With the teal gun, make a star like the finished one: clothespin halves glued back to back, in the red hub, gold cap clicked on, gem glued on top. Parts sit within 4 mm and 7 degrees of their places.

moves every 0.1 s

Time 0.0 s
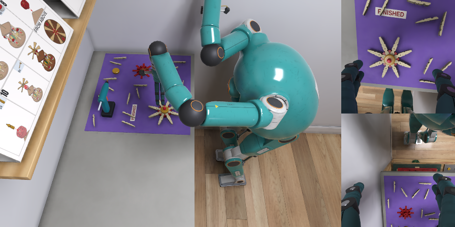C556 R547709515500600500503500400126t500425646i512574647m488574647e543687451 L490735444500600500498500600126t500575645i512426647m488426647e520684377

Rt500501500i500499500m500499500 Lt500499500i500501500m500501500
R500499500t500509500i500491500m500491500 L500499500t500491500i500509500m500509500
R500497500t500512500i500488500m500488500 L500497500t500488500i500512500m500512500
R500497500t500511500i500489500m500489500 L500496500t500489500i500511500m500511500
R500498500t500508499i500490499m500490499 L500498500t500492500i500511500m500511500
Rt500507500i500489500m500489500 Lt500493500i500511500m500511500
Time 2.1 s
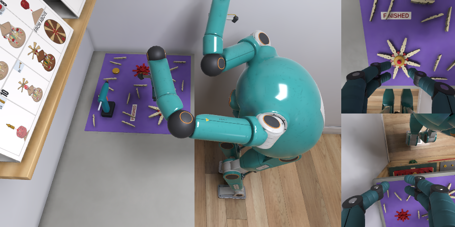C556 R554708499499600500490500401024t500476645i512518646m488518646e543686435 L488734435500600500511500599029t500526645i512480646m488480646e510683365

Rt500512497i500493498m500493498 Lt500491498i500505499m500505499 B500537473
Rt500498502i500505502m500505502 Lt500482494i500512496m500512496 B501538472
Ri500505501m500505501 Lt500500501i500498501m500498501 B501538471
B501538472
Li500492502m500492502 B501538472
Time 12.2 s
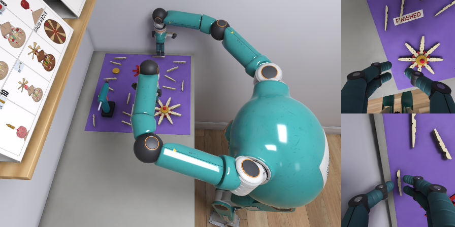C556 R487755531500600506494506400016t500484645i512517647m488517647e559700507 L483733418500600500537500593023t500521645i512480646m488480646e485683344

R502509502499498500500t500498500
R502517502t500497500
R502519503499498500500
R501516503499498500500t500503500i500495500m500495500
R502514503t500504500
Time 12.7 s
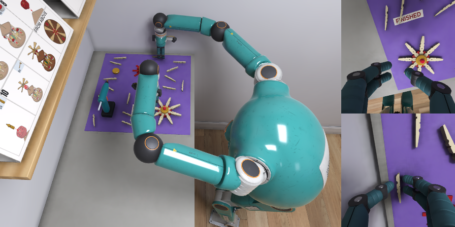C556 R488762531500600506496506400013t500485645i512515647m488515647e560703508 L483733418500600500537500593023t500521645i512480646m488480646e485683344

R501513503i500494500m500494500
R501508502t500504501i500494500m500494500
Rt500504501i500494500m500494500
Rt500504500m500494499
Rt500500499i500493499m500497499
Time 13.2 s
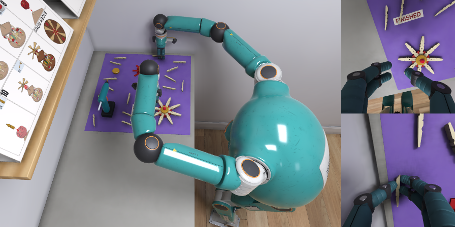C556 R488764531500600504496504400003t500489646i512511648m488509647e560705508 L483733418500600500537500593023t500521645i512480646m488480646e485683344

Rt500504498i500496498
Rt500508497i500493497m500495498
Rt500510496i500493497m500494498
hold
R501501501m500494497
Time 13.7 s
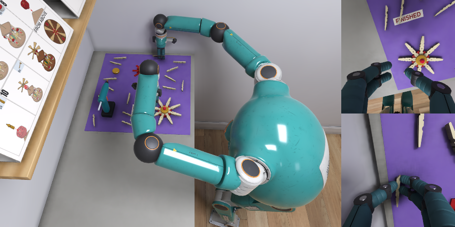C556 R488764531500600504496504400001t500491645i512511647m488508647e560705508 L483733418500600500537500593023t500521645i512480646m488480646e485683344

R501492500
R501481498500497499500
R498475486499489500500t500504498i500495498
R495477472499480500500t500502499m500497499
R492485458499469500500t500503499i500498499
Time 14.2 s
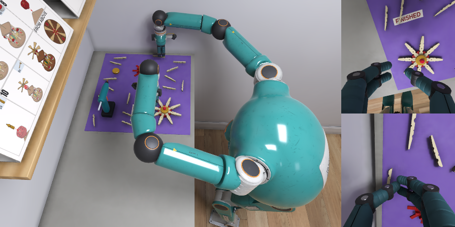C556 R487756526499600504511504401000t500495643i512505645m488505645e561700508 L483733418500600500537500593023t500521645i512480646m488480646e485683344

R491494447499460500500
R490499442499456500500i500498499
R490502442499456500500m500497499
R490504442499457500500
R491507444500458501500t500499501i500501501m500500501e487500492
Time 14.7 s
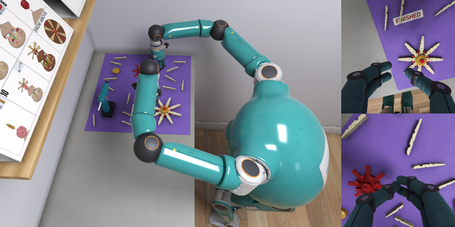C556 R482755493497600501583503444000t500496643i512505645m488505645e559700507 L483733418500600500537500593023t500521645i512480646m488480646e485683344

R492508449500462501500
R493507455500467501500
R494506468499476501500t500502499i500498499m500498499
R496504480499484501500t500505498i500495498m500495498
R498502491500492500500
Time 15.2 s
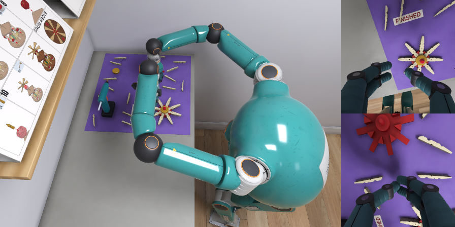C556 R480758474495600498599505488000t500496644i512505645m488504646e553701503 L483734418500600500537500593023t500521645i512480646m488480646e485683344

R500501497t500502499i500498499m500498499
Rt500500501i500500501m500499500
Rt500500501i500500501
R500500502500502500500t500501500m500499500
R502498512500510500500t500497500i500502500m500502500
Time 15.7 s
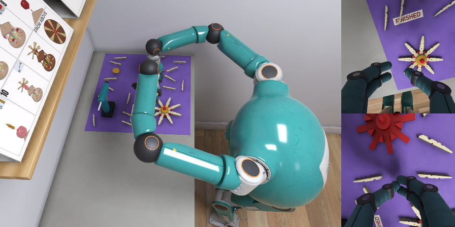C556 R480758474495600499599504488000t500495645i512506647m488505646e553702502 L483733418500600500537500593023t500521645i512480646m488480646e485683344

R504496525499520499500t500491500i500507500m500508500
R507494540499532499500t500488501i500511500m500512500
R509494550500540499500t500490500
R511495556500545499500t500494500
R511496558500547500500
